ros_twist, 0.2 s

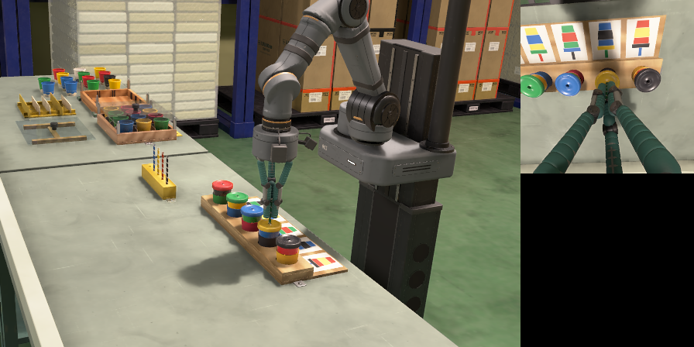R 436 199 108, 0 0 -100, -64 77 0, 5. Base. Camera 1111 1427 706, -44 -83 -34, -89 44 6

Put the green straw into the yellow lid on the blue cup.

twist: {linear: {x: 0.001, y: 0.001, z: -0.028}, angular: {x: 0.02, y: 0.00, z: 0.00}}
gripper: {position: 0.006}
cmd_vel: {linear: {x: 0.000, y: 0.000}, angular: {z: 0.00}}
